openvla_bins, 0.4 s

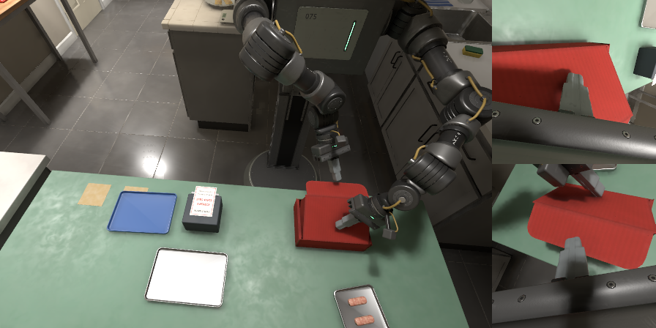R 298 41 821, 29 93 22, -90 34 -26, 0. L 298 191 788, -58 53 61, -79 -54 -28, 0. Base. Camera 866, 2 -58 -81

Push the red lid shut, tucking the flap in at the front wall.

128 131 130 128 128 128 3 128 128 128 128 127 127 0 128 128 128
